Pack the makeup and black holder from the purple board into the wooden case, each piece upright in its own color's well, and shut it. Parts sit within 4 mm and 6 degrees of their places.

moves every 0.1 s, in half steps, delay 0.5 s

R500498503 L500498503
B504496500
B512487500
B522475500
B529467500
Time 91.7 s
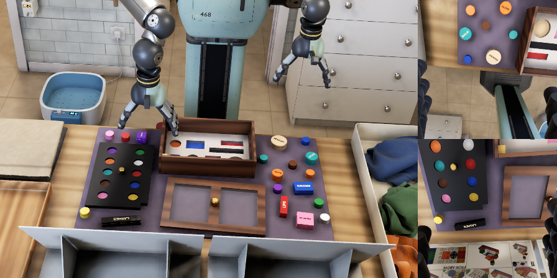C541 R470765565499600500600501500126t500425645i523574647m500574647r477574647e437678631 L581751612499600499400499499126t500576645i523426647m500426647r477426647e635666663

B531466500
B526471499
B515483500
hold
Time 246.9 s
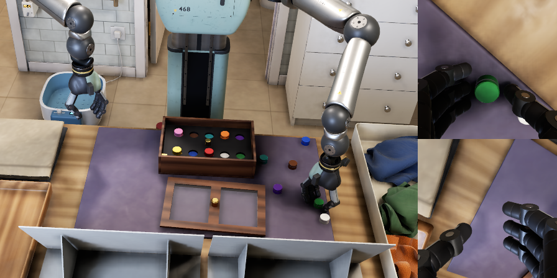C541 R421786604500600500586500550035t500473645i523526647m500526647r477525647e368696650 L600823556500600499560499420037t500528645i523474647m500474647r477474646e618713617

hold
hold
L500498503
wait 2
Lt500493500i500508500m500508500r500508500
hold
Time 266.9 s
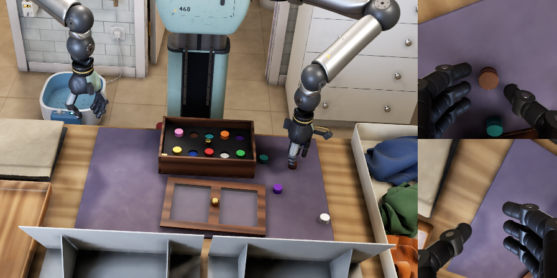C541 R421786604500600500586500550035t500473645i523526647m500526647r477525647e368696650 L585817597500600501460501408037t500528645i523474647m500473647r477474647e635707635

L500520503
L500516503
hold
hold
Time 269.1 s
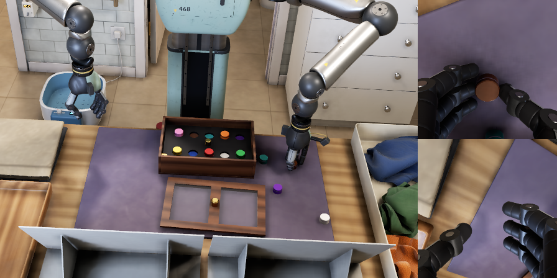C541 R421786604500600500586500550035t500473645i523526647m500526647r477525647e368696650 L584823597500600500460500408023t500521645i523482647m500481647r477482647e634711634

L399444528500536500500e440462440
L390456533502538499500e424468429
L390466533502538499500e414476429
L385472534501540502500e401480432
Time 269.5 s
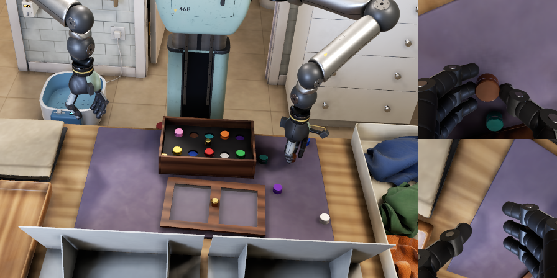C541 R421786604500600500586500550035t500473645i523526647m500526647r477525647e368696650 L579812599500600499454499411023t500521645i523482647m500481647r477482647e633705632

L385478534501540502500
L385486534501540502500
L384494535500540500500
L385506534498538501500
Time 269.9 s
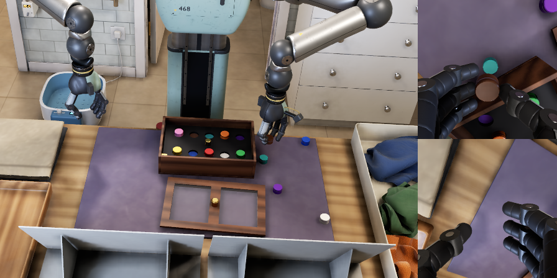C541 R421786604500600500587500550035t500473645i523526647m500526647r477525647e368696650 L559802604500600500435500424023t500521645i523482647m500481647r477482647e623699622

L388518534500538503500e379512468
L406534531501534502500
L430546523501524502500
L461550514500514503500
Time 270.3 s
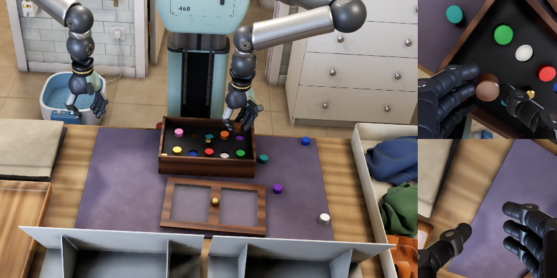C541 R421786604500600500586500550035t500473645i523526647m500526647r477525647e368696650 L531797611501600500413501450023t500521645i523482647m500481647r477482647e593695605

L488546507
L500528503
hold
hold
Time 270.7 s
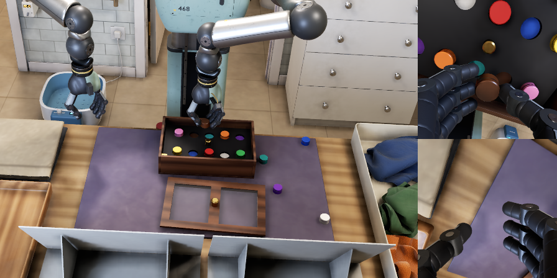C541 R421786604500600500587500550035t500473645i523526647m500526647r477525647e368696650 L508803617501600500403501475023t500521645i523482647m500481647r477482647e569700600

hold
L500500503
hold
L501502502
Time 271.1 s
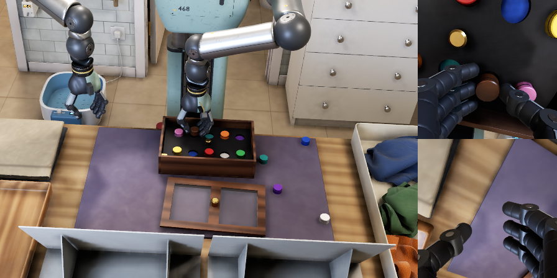C541 R421786604500600500586500550035t500473645i523526647m500526647r477525647e368696650 L504811618500600500402500479023t500521645i523482647m500481647r477482647e566705599

L501504502
L501506502
L501506502
L502506503
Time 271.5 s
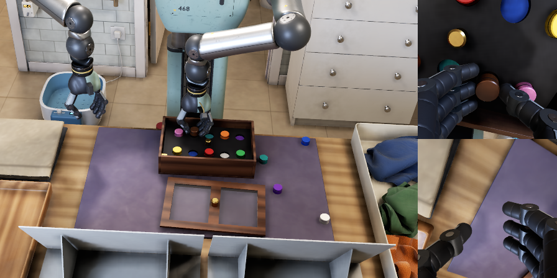C541 R421786604500600500586500550035t500473645i523526647m500526647r477525647e368696650 L504811618500600500402500478023t500521645i523482647m500481647r477482647e566706599

L502504503
hold
Lt500501500m500502500
Lm500503500
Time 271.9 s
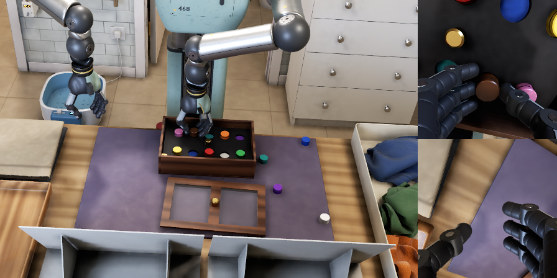C541 R421786604500600500586500550035t500473645i523526647m500526647r477525647e368696650 L504812618500600500402500478023t500521645i523482647m500481647r477482647e565707599

Li500501500m500505500
Lt500499500m500504500
Li500500499m500501500
Lt500499500i500499500m500499500
Lt500500499i500498500m500498500r500499500
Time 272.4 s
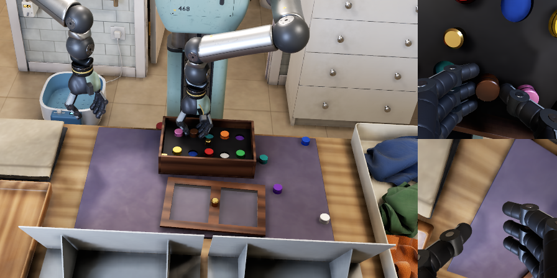C541 R421786604500600500586500550035t500473645i523526647m500526647r477525647e368696650 L504813618500600500402500478025t500523645i523482647m500480647r477482647e565707599

Lm500498500r500498500
Lt500501500i500498500m500498500
Lt500503500i500496500m500495500r500496500
Lt500506500i500492500m500491500r500492500
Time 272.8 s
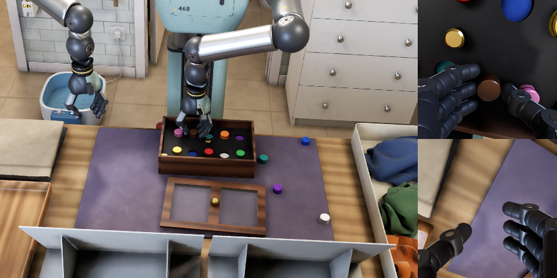C541 R421786604500600500586500550035t500473645i523526647m500526647r477525647e368696650 L504813618500600500402500478025t500524646i523483646m500481647r477482647e565707599

Lt500506500i500492500m500490499r500492500
Lt500504500m500491499
hold
L501500502m500501500
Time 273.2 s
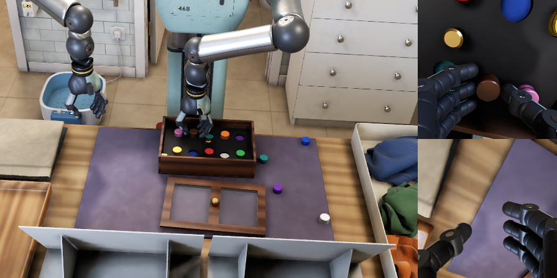C541 R421786604500600500586500550035t500473645i523526647m500526647r477525647e368696650 L504813618500600500402500478028t500525645i523480646m500479647r477480647e565707599

hold
hold
hold
hold
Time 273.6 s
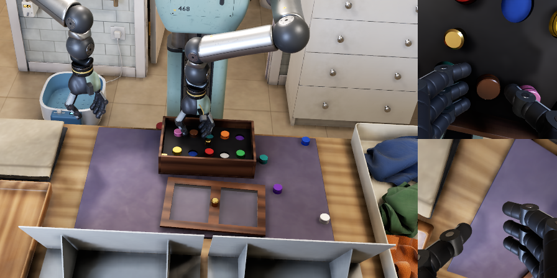C541 R421786604500600500586500550035t500473645i523526647m500526647r477525647e368696650 L504813618500600500402500478042t500529645i523473646m500469646r477473647e565707599

Lt500502500i500498501
L501494502
L501488502r500499500
L503472500t500501500i500500499
L506454498t500499500
L516442491500496500500i500501500
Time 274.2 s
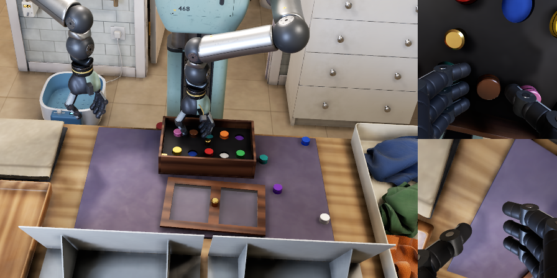C541 R421786604500600500586500550035t500473645i523526647m500526647r477525647e368696650 L504813618500600500402500478040t500529645i523473646m500471646r477473647e565707599

L530442477500490500500
L556454455500482497500
L578468437500474497500
L592484426502470499500e594482522
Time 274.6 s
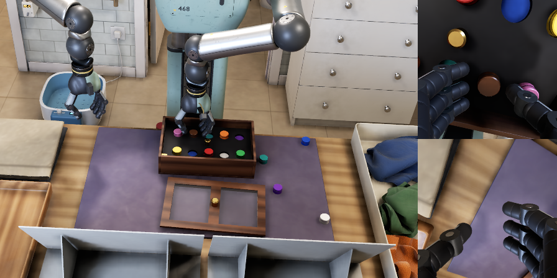C541 R421786604500600500586500550035t500473645i523526647m500526647r477525647e368696650 L504809618500600500402500478041t500531645i523472647m500472646r477472647e567703599

L597498422502470499500
L596508421500468497500
L592516423500468497500
L594524425500468497500
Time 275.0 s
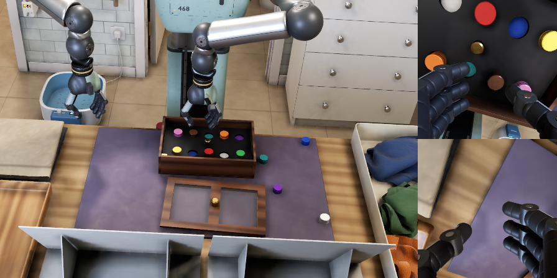C541 R421786604500600500586500550035t500473645i523526647m500526647r477525647e368696650 L512798611501600500405501469040t500530645i523472647m500472646r477472647e581696602

L594530425500470497500
L591534424500470497500
L589540428500470497500e522518509
L579546436502474499500
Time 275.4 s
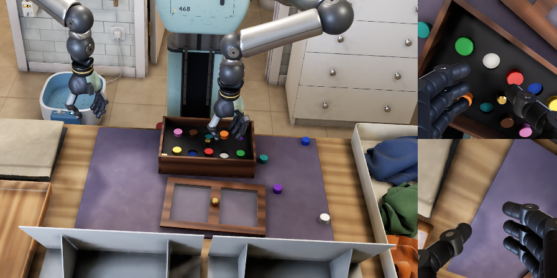C541 R421786604500600500586500550035t500473645i523526647m500526647r477525647e368696650 L533798593502600501415502447040t500530645i523472647m500472646r477472647e599696608

L565546446500478500500
L547546462499484498500
L527540480499490498500
L512524493
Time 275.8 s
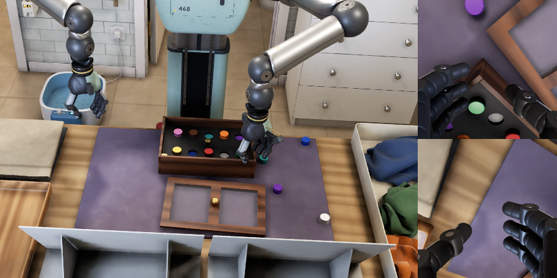C541 R421786604500600500586500550035t500473645i523526647m500526647r477525647e368696650 L554805577503600503430504429040t500530645i523472647m500472646r477472647e607701611

hold
hold
hold
Lt500490500i500489500m500489501r500489500
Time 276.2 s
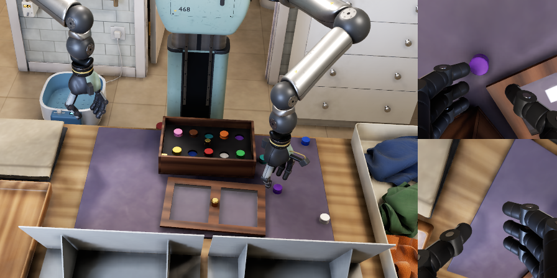C541 R421786604500600500586500550035t500473645i523526647m500526647r477525647e368696650 L566815566503600504441505419040t500530645i523472647m500472646r477472647e607707610

Lt500485501i500488500m500486501r500487500
Lt500485500i500488500r500487500
Lt500488500i500492500r500493500
hold
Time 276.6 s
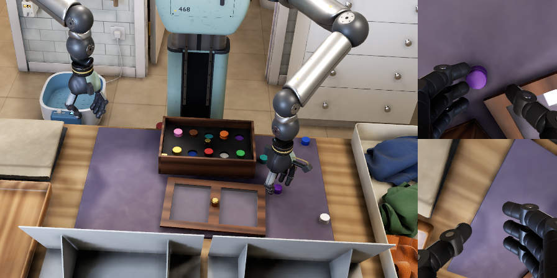C541 R421786604500600500586500550035t500473645i523526647m500526647r477525647e368696650 L567817566503600504442505419040t500530645i523472647m500472646r477472647e607707610

hold
hold
hold
hold
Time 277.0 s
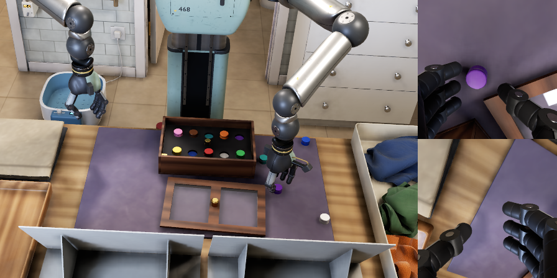C541 R421786604500600500586500550035t500473645i523526647m500526647r477525647e368696650 L567817566503600504442505419041t500519646i523462647m500460647r477461647e607707610

L500506503
L500516503
L501522502
L501524502
L501520502
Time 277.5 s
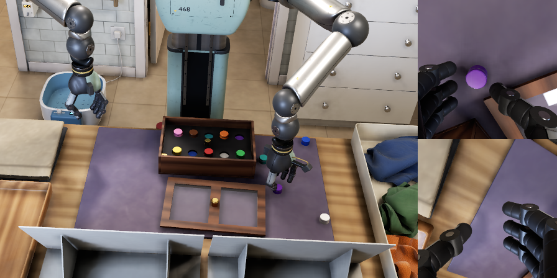C541 R421786604500600500586500550035t500473645i523526647m500526647r477525647e368696650 L567817566503600504442505419036t500512645i523457647m500458647r477458647e607707610

L501514502
L501506502
hold
hold
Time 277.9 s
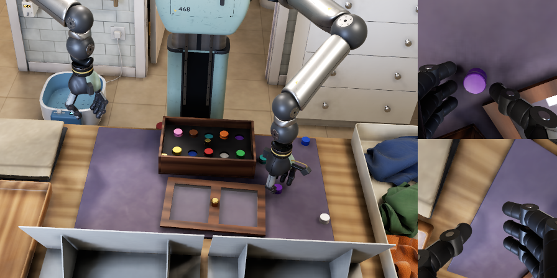C541 R421786604500600500586500550035t500473645i523526647m500526647r477525647e368696650 L567821566503600504442505419036t500511645i523457647m500458647r477458647e606710610

Lt500493497i500507500m500506500r500506500
hold
hold
hold
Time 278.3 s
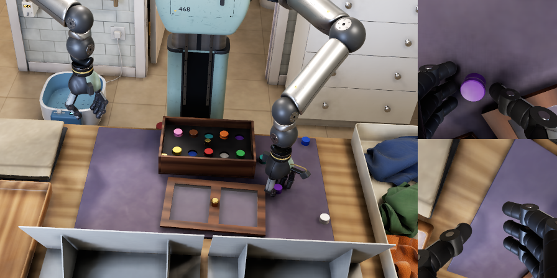C541 R421786604500600500586500550035t500473645i523526647m500526647r477525647e368696650 L567824566503600504442505419036t500511645i523457647m500458647r477458647e606711610

Lt500498499m500502499
Lt500497499m500503499
Lt500496498m500504498
Lt500495498m500505498
Lt500496499m500506499
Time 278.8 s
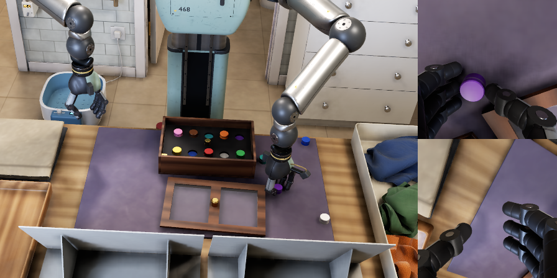C541 R421786604500600500586500550035t500473645i523526647m500526647r477525647e368696650 L567824566503600504442505419026t500506643i523464647m500462647r477463647e606711610

Lt500497500m500507500
hold
hold
L498474507500498500500
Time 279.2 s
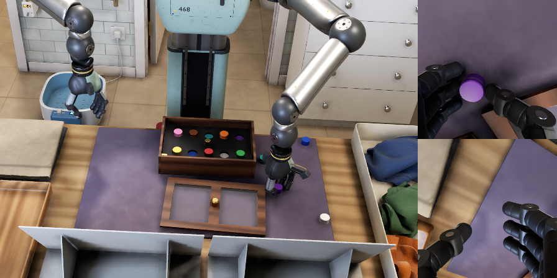C541 R421786604500600500586500550035t500473645i523526647m500526647r477525647e368696650 L567824566503600504442505419024t500505642i523464647m500463646r477463647e606711610

L494446515500494500500
L482428539498484501500
L471428564500474500500
L461432584500464500500
